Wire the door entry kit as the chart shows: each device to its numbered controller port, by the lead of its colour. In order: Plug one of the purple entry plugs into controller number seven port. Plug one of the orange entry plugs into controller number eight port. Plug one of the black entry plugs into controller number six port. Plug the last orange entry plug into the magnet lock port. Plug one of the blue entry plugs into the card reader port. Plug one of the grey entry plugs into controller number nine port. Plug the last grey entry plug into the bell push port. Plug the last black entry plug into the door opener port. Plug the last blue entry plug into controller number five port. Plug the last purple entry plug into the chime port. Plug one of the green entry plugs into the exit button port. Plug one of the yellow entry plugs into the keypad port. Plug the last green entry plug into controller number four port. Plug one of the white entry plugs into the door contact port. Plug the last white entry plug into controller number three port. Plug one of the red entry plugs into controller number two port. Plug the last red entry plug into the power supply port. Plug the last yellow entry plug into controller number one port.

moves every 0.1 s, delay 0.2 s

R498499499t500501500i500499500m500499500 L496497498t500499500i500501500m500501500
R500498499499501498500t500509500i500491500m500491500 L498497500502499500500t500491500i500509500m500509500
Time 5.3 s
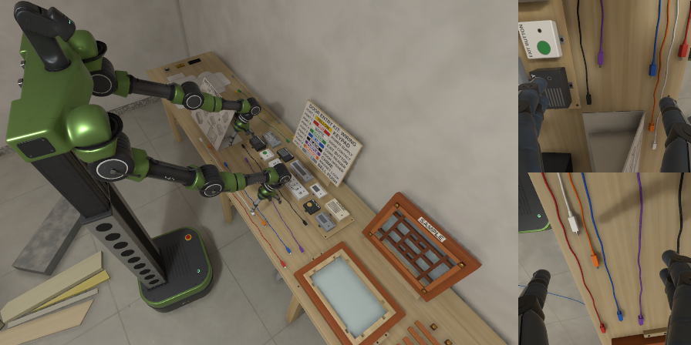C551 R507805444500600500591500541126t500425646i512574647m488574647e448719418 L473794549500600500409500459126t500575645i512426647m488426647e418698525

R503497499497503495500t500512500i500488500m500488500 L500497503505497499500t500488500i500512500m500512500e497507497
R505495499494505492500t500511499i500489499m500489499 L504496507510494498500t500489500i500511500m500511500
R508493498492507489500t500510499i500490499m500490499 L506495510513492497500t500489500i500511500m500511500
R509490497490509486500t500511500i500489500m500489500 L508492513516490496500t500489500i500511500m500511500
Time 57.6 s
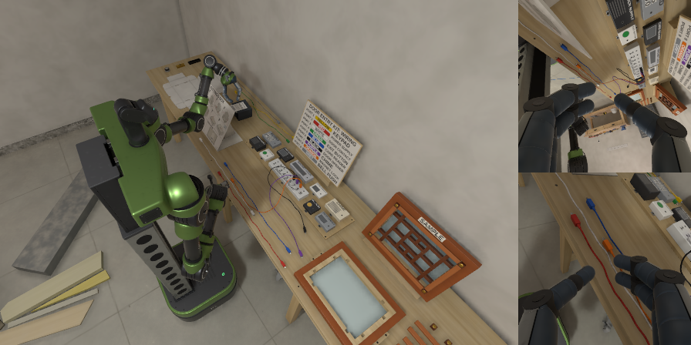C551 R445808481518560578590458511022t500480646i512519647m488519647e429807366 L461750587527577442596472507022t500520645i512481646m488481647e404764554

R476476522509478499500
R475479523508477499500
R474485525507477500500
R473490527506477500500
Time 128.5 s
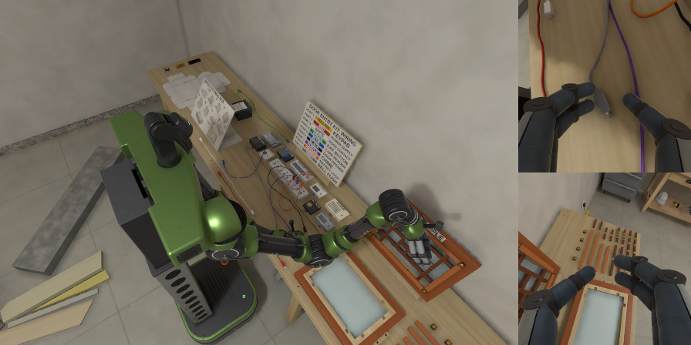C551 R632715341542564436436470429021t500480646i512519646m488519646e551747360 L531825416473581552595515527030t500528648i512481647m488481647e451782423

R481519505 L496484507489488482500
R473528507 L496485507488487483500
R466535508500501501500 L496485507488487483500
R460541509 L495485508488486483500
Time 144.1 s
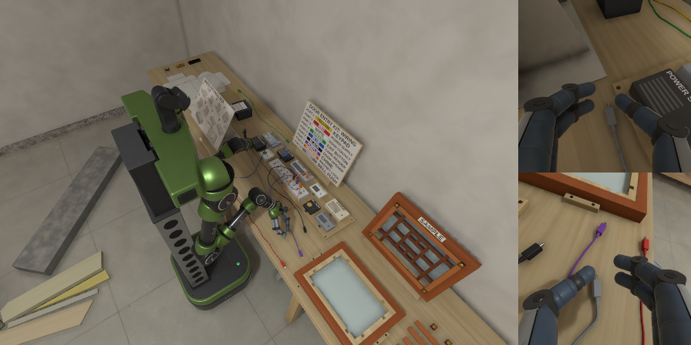C551 R530818415541564435436470429021t500480646i512519646m488519646e437805383 L473818570483563576599511513022t500521645i512481647m488481647e390809493

R493520505500484500500
R493521504500482499500
R493521503500483499500
R494521502500486500500
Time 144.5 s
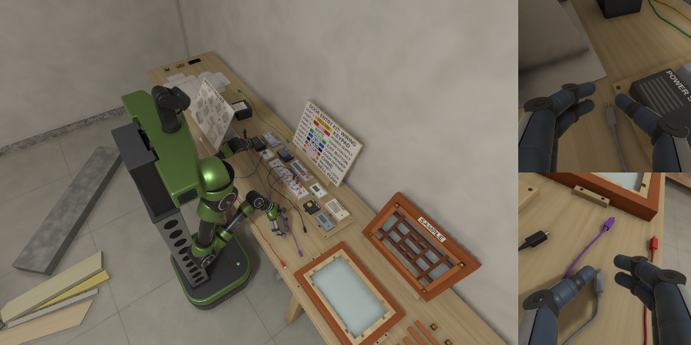C551 R529824417550564442447470421021t500480646i512519646m488519646e431802377 L473818570483563576599511513022t500521645i512481647m488481647e390809493

R496520502
R498517501501496500500
R499511501
hold
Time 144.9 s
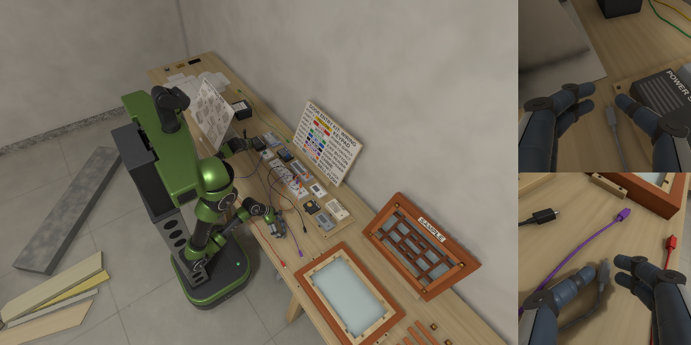C551 R528830418557564448457470415021t500480646i512519646m488519646e426799373 L473818570483563576599511513022t500521645i512481647m488481647e390809493

Rt500498500
hold
Rt500497501
hold
Rt500502501i500496500m500496500
Rt500503501
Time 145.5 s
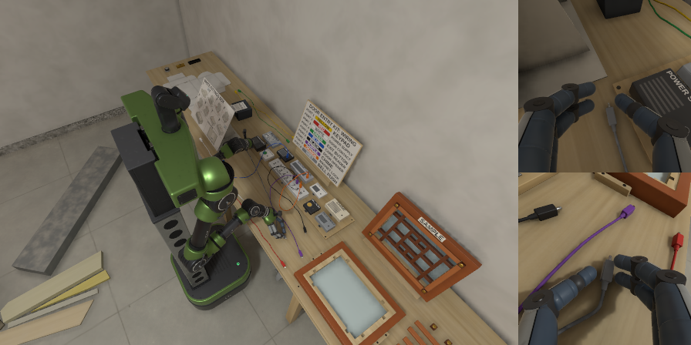C551 R528831418558564449457471414020t500482645i512519646m488519646e426798372 L473818570483563576599511513022t500521645i512481647m488481647e390809493

Rt500503500i500496500m500496500
R499503498499500501500t500504500i500495500m500495500
R499502498t500504500
Ri500495500m500495500
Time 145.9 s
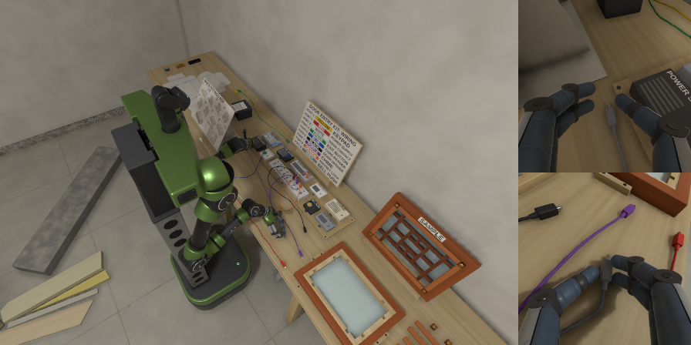C551 R528831418558564450458471414011t500486645i512514646m488514646e426798372 L473818570483563576599511513022t500521645i512481647m488481647e390809493

Rt500499500i500495500m500501500
Rt500498500i500495500m500501500
Ri500495500
Ri500498500
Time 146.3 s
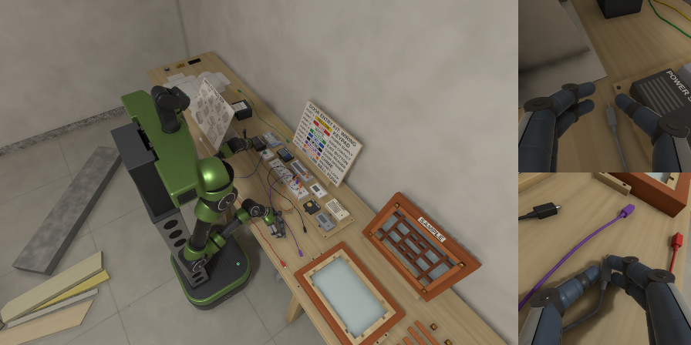C551 R528831418558564449458470414006t500487645i512509647m488513646e426798373 L473818570483563576599511513022t500521645i512481647m488481647e390809493

Rt500509497i500494497m500493498
Rt500518491i500487493m500485494
Rt500524486i500483490m500479490
Rt500521488i500487493m500478490
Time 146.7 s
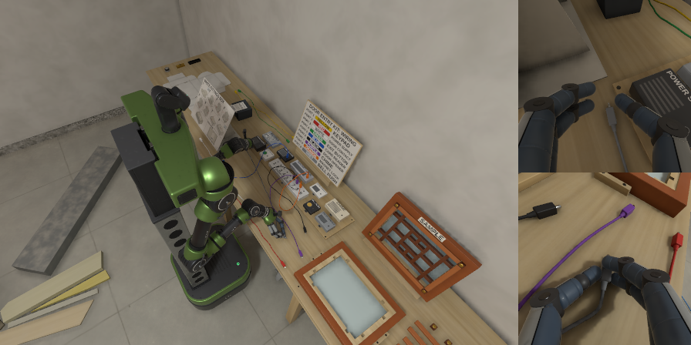C551 R528831418558564449458470415000t500491644i512502644m488513646e426798373 L473818570483563576599511513022t500521645i512481647m488481647e390809493

Rt500518490i500490494m500477489
hold
R498496500
R497486502t500517491
R497478505501501503500t500515493i500492496m500478490
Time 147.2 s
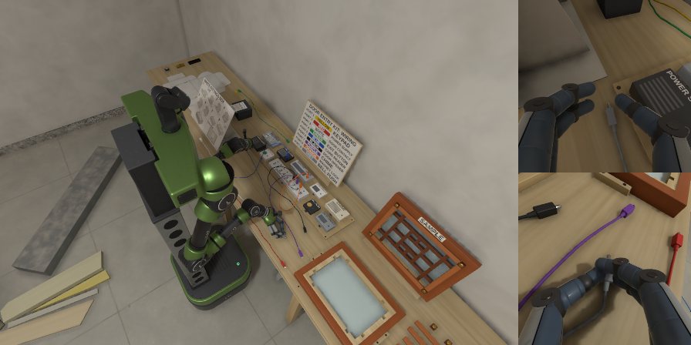C551 R528831418558564449458470415000t500493642i512498642m488513646e426799372 L473818570483563576599511513022t500521645i512481647m488481647e390809493

R497474509502502508500t500510497i500497499m500483493
R499475512504503514500t500504499i500501501m500487495
R503477516507504518500
R507475519510504519500t500508496i500498499m500485494
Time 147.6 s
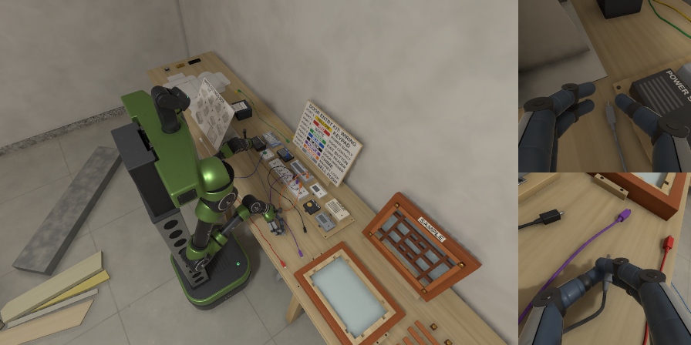C551 R527824421552569449459469415000t500491643i512499643m488513646e430801376 L473818570483563576599511513022t500521645i512481647m488481647e390809493

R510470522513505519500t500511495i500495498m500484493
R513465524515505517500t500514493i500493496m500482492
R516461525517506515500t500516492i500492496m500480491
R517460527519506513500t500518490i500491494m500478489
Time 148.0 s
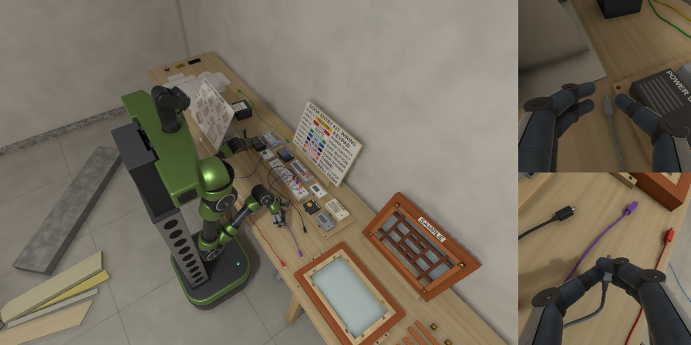C551 R529815428533585458460472413000t500491643i512498643m488513646e444808393 L473818570483563576599511513022t500521645i512481647m488481647e390809493

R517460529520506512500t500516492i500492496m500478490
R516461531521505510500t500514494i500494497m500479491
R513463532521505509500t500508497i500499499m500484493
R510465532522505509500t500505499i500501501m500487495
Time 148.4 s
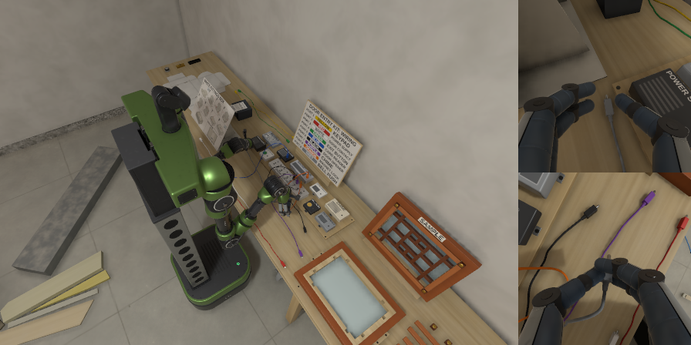C551 R535803438518596477458486410000t500492643i512498642m488513646e466810407 L473818570483563576599511513022t500521645i512481647m488481647e390809493

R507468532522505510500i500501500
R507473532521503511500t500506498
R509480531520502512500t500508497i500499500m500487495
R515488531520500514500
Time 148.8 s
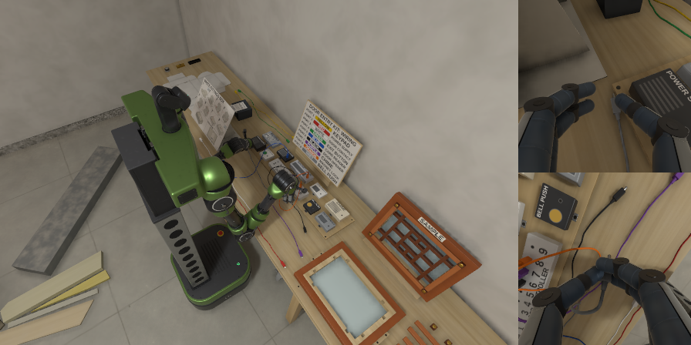C551 R538792450506600501453504412000t500490644i512499643m488513646e481807413 L473818570483563576599511513022t500521645i512481647m488481647e390809493

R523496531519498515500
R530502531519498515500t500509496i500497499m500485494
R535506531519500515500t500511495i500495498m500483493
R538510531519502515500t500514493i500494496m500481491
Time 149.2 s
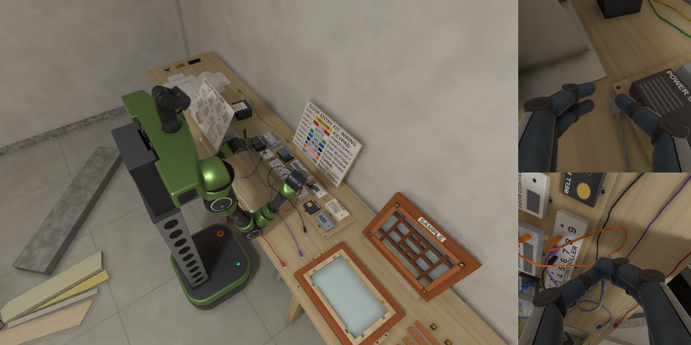C551 R545790461489597522453515413000t500491644i512499643m488513646e490804415 L473818570483563576599511513022t500521645i512481647m488481647e390809493

R539516531519503515500t500517491i500492495m500479490
R536524528517504514500t500519490i500491495m500478489
R531533524515505513500t500520489i500490494m500476488
R522538519511505512500
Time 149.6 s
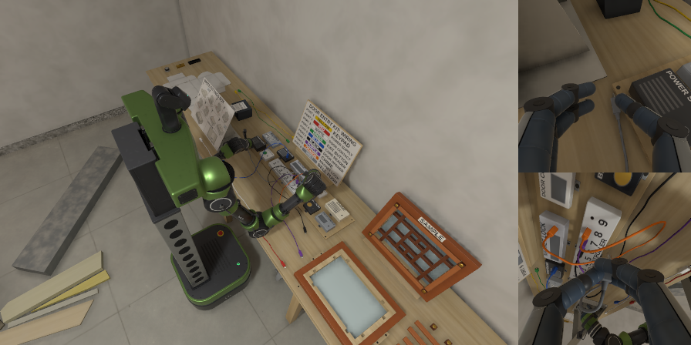C551 R557794472473587542447523418000t500492644i512497642m488513646e496801415 L473818570483563576599511513022t500521645i512481647m488481647e390809493

R513540514507505510500m500475487
R505538509503505508500
R501533505501504505500
R499524503t500517492i500493496m500477489
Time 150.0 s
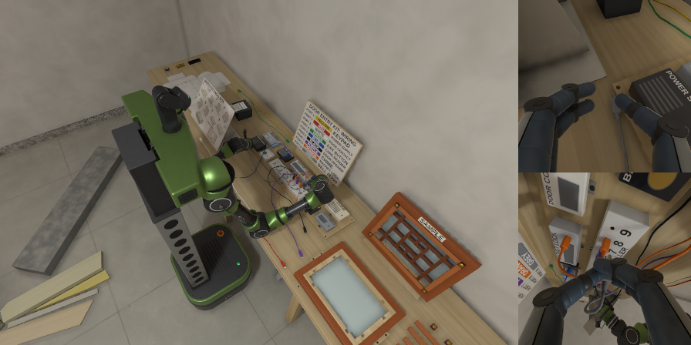C551 R563807478464578552440524424000t500492644i512496642m488512646e496802414 L473818570483563576599511513022t500521645i512481647m488481647e390809493

R499514501500501501500t500512495i500497498m500481491
Rt500506498i500501501m500485494
Rm500486494
hold
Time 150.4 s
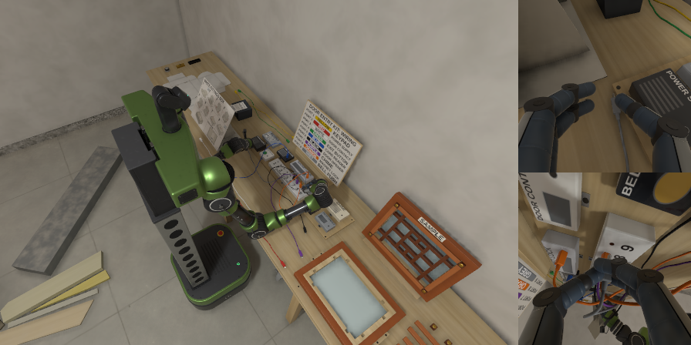C551 R563813478463577553438522425000t500491644i512497643m488512646e494803413 L473818570483563576599511513022t500521645i512481647m488481647e390809493

hold
R498502500
R498506499
R498508499
R498508499
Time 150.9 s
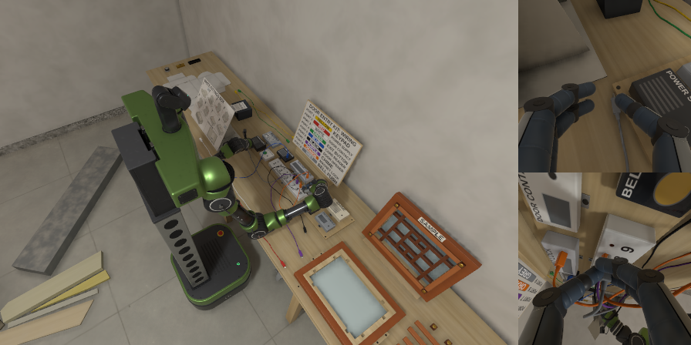C551 R563813478464577553438522425000t500490645i512498643m488512646e494803413 L473818570483563576599511513022t500521645i512481647m488481647e390809493

R499508500
R499508500
R499508500
R498507500
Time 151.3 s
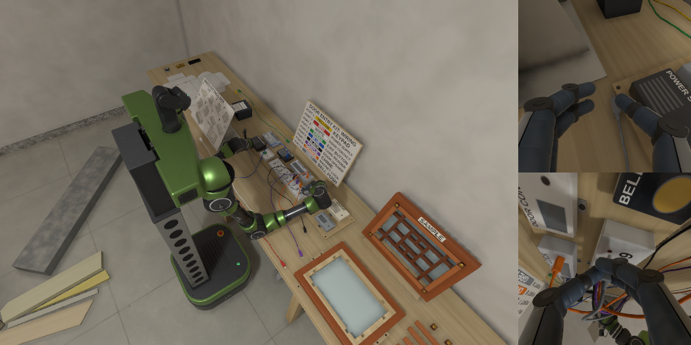C551 R563817478463577553438522425000t500490645i512498643m488512646e493803413 L473818570483563576599511513022t500521645i512481647m488481647e390809493

R498508500t500509497i500498499m500485494
R497509500t500512495i500496498m500483493
R497510501500500500500t500514493i500494496m500481491
R497510501t500517491i500493495m500480490
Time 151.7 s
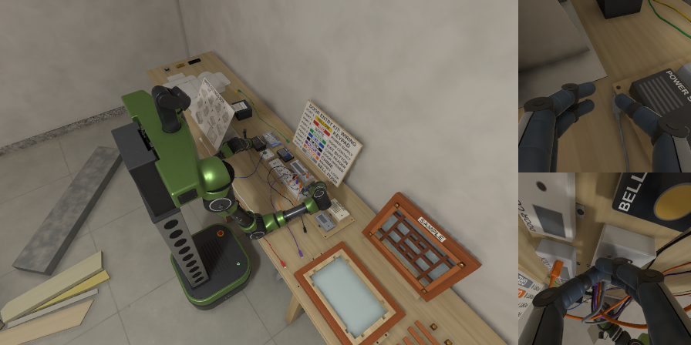C551 R563818478464577553438523425000t500490645i512498643m488512646e492803413 L473818570483563576599511513022t500521645i512481647m488481647e390809493

R497510501t500519490i500492495m500478489
R498510500t500521489i500491495m500476488
R498509501
R497508500t500520490
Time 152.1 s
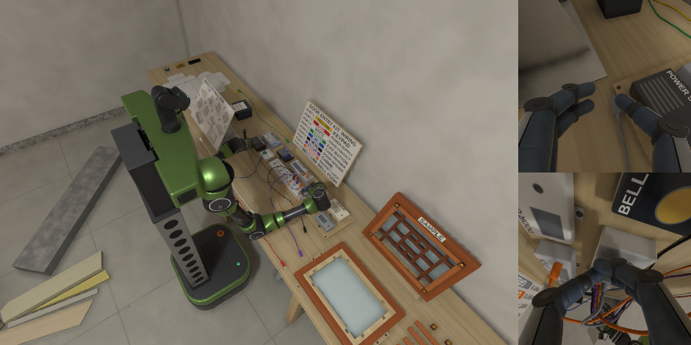C551 R563820479464576554438523425000t500491644i512496642m488512646e492804413 L473818570483563576599511513022t500521645i512481647m488481647e390809493

R497508501
hold
R497508501t500523487m500479491
hold
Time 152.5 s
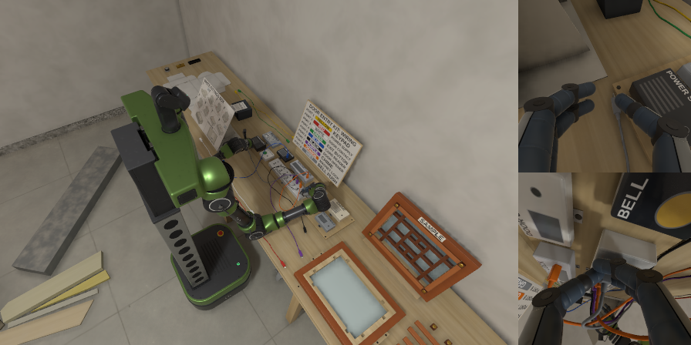C551 R563820479464576554438523425000t500492643i512496642m488512646e492804413 L473818570483563576599511513022t500521645i512481647m488481647e390809493

R498505500
R498501500
R499498499
R499496499
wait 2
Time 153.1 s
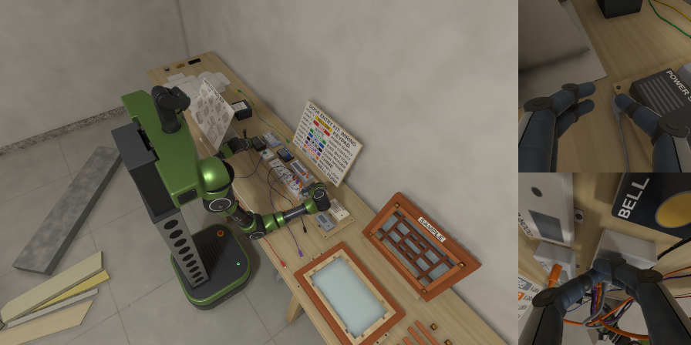C551 R563820479464576553438523425000t500492643i512496642m488513646e492804413 L473818570483563576599511513022t500521645i512481647m488481647e390810493

Rt500516492i500495498m500481492
hold
Rt500519490i500493496m500479490
Rt500522488i500491494m500477489
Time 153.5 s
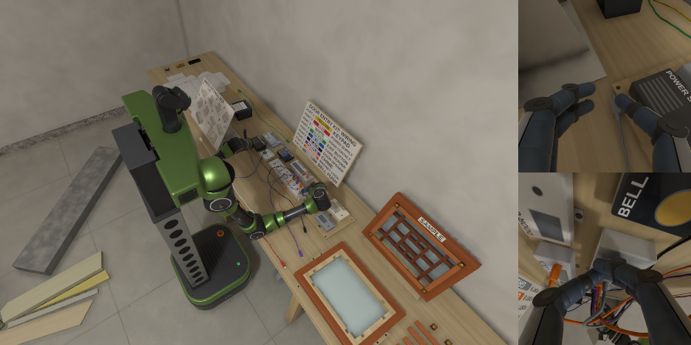C551 R563820478464577553438523425000t500492643i512496642m488513647e492804413 L473818570483563576599511513022t500521645i512481647m488481647e390809493

L499503501
Rt500521488 L499509503
Rm500476489 L499515505
L500520505
L501521504
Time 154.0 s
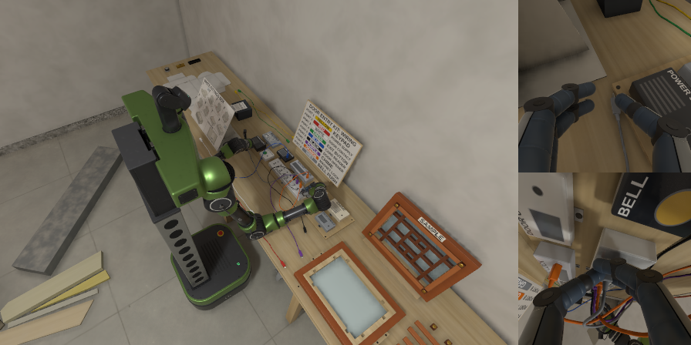C551 R563820478464577553438523425000t500492643i512496642m488513647e492804413 L473820571483563576599511513022t500521645i512481647m488481647e390809492

L501520503
L501516501
L500513500
L499508500
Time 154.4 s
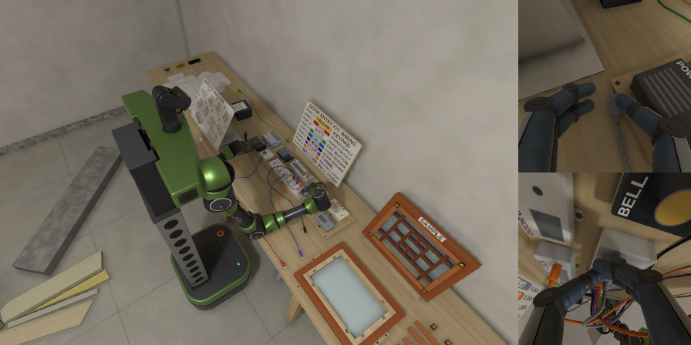C551 R563820478464577553438523425000t500492643i512496642m488513647e492804413 L474827572483563576599511513022t500521645i512481647m488481647e389809492

L498505499
L496503498
L493502496
L490501495
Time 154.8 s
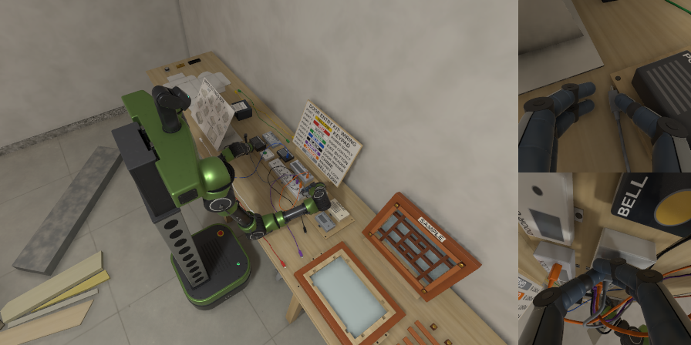C551 R563820478464577553438523425000t500492643i512496642m488513647e492803413 L474829572483563576599511513022t500520645i512481647m488481647e388809492

L488501494
L488501494t500499501
L489501494
L491500495
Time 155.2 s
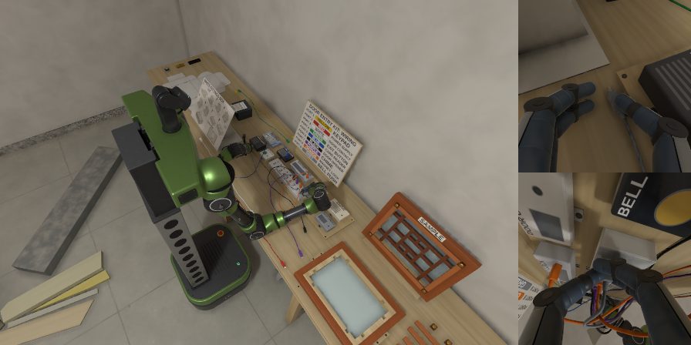C551 R563820478464577553438523425000t500492643i512496642m488513647e492803413 L471829570483563576599511513022t500520645i512481647m488481647e385809490

L494497497
L498493498
L501486499
L505481499
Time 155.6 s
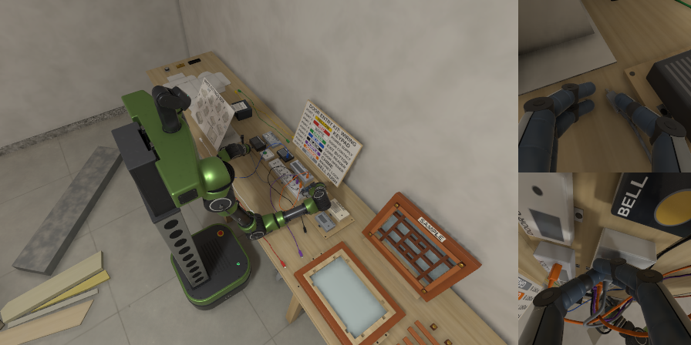C551 R563820478464577553438523425000t500492643i512496642m488513647e492804413 L469829569483563576599511513022t500520646i512481647m488481647e383808489

L507477499t500500499
L506481500
L504487500
hold
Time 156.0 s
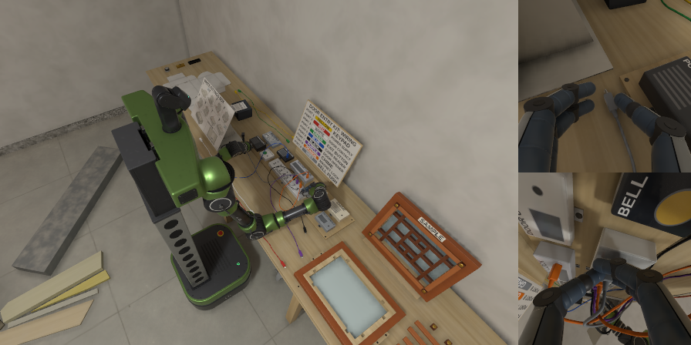C551 R563820478464577553438523425000t500492643i512496642m488513647e492804413 L471822569483563576599511513021t500520645i512481647m488481647e387809491

Rt500520489m500475488
hold
hold
Rt500511495i500496498m500487495 L500508503500495501500
Rt500501500i500499500m500499500 L502517506499490502500
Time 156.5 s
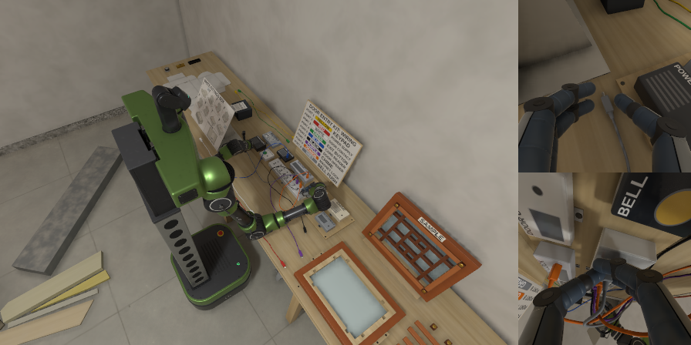C551 R563820478464577553438523425000t500492643i512496642m488513647e492804413 L471821569483563576599511513021t500520645i512481647m488481647e387809492

R499499500t500499500i500501500m500501500 L502524505499488503500
R499500500t500498500i500502500m500502500 L502524502499489502500
Rt500497499i500504499m500503499 L500521499500493502500
Rt500492500i500514502m500507499 L498515498500496501500
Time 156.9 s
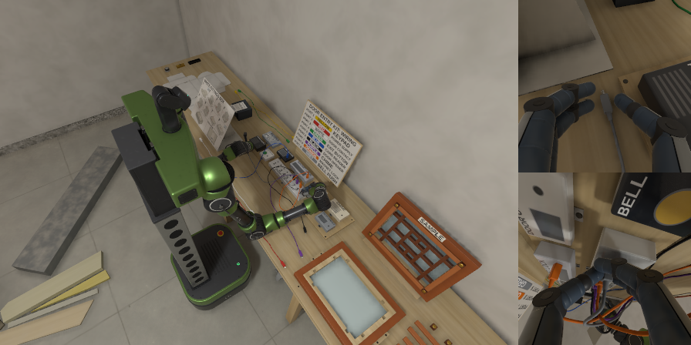C551 R563819478464577553438523425000t500490644i512497642m488516648e492803413 L472827570473563572596514524022t500520645i512481647m488481647e392810494

Rt500492501i500517504 L497509498
R499500499t500494502i500516504m500503500
Rt500496501m500499500
Ri500506502
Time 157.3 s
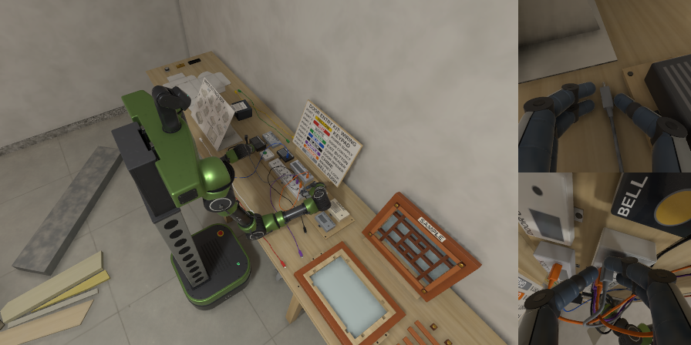C551 R563820478464577553438523425017t500482645i512512645m488521647e492803413 L472831570470563572595515527021t500520645i512481647m488482647e393810494

Ri500507502m500498500 Lm500499500
Ri500508502
Ri500509502 Lt500496500i500505500m500504500
Ri500509503
Ri500510503 Lt500496500i500505500
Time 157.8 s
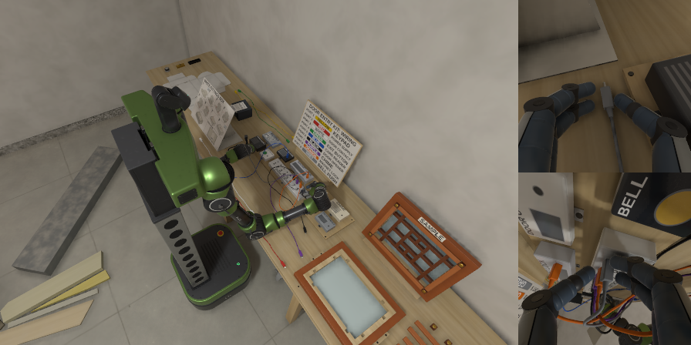C551 R563819478464577553438523425020t500480645i512515645m488519647e492803413 L472831570470563572595515527020t500519645i512482647m488482646e393810494

Ri500510503 Lt500496500i500505500m500505500
Ri500510503 Lt500496500i500505500m500505500
Ri500511503 Lt500496500i500505500m500506500
Lt500496501i500505500
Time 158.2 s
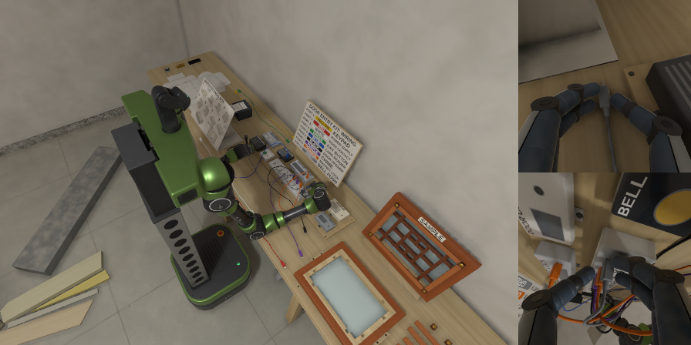C551 R563819478464577553438523425020t500480645i512516645m488519647e492803413 L471831569469563572595515527011t500514645i512488647m488483647e393810494

Ri500511504 L499503500t500496500i500506500m500507499
Ri500511504 Lt500495500m500508499
Ri500512504 Lt500495500
R500498498 Lt500496498i500504498m500507497
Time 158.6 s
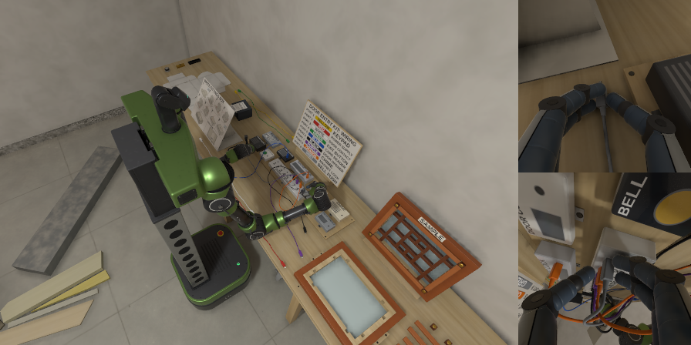C551 R563819478464577553438523425021t500480645i512517646m488519647e492803413 L471831569469563572595515527003t500509646i512494647m488483648e393810494

R502490494 Lt500487493i500511495m500515494
R504480488i500512503 Lt500479487i500517491m500523490
R506470481i500505501 Lt500478486i500517490m500526488
R505465471i500494498 Li500516491m500527488
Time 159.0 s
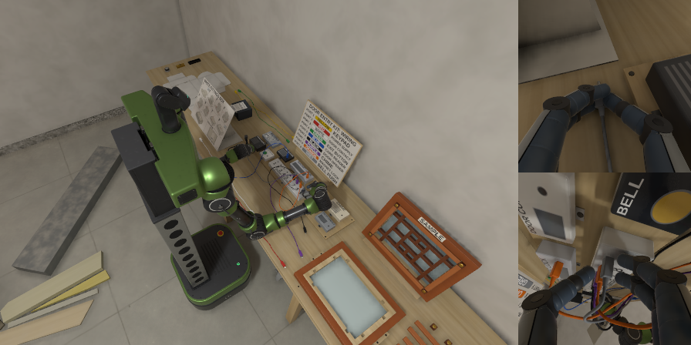C551 R564816477464577553438523425026t500480645i512527649m488519647e493803413 L471831569469563572595516527000t500505644i512499645m488483647e393810494

R502464461i500491497
R498469451 Lt500481489
R494476444i500496499
R491483440 L500497499500500498500
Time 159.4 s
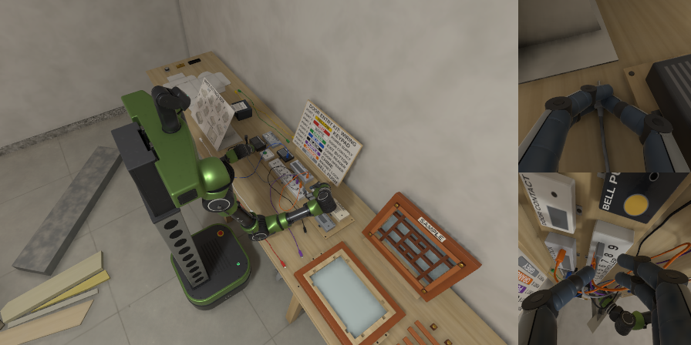C551 R565805465464577553438523425023t500480645i512521647m488519647e496802409 L471831569469563572595516527000t500504643i512501644m488483647e393810494

R490489439 L500487498500501497500
R490492441 L502473495501501495500
R490493444 L503459492502501494500t500486493i500510494m500523490
R491494449 L506449487501502492500t500492497i500506497m500518493
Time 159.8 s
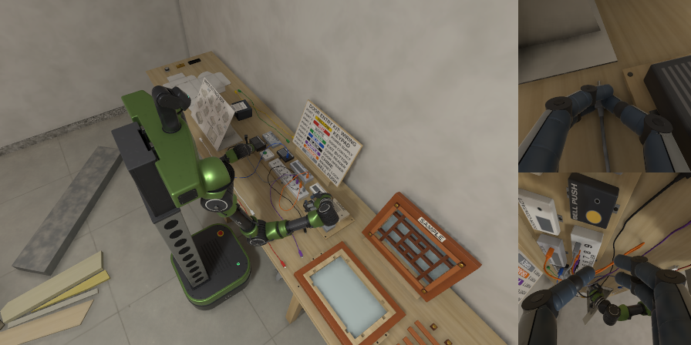C551 R562801445464577554438523425022t500480645i512519647m488519647e495803403 L472827569471563572596513527000t500504643i512501644m488484647e392810494

R492495456 L509442482499504491500t500494498i500503498m500516494
R494495463 L513440476496506489500m500515494
R495495470 L516441470494507488500t500491496i500505498m500515494
R496496478 L519446464491508488500t500488494i500508496m500517493
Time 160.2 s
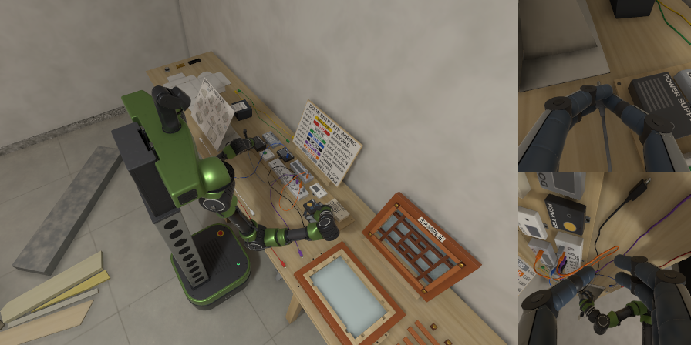C551 R560799429464576554438523425022t500480645i512519647m488519647e495803398 L475809563481566572597503523000t500506645i512500644m488484647e395810495

L522451458489510489500t500485492i500510495m500519492
L525459453488511490500t500483490i500511493m500522490
L528465450486512491500t500481489i500513493m500524489
L530471447485513492500t500479488i500514492m500526488
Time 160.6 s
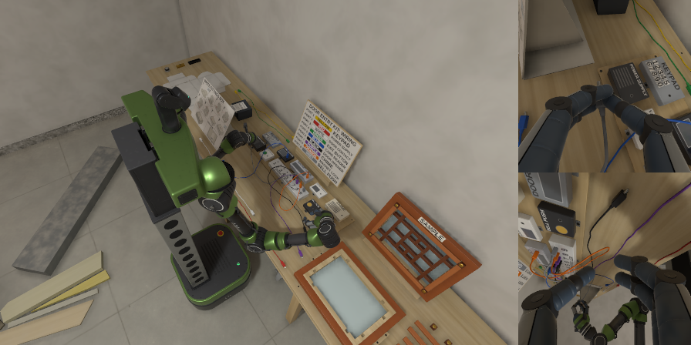C551 R559798424464577553438523425022t500480645i512519647m488519647e495802396 L483793550498575566599492512000t500506644i512501644m488484647e404810498

L531475445484513492500t500480488
L531478444483514493500
L530481443482514493500
L530482442481514493500
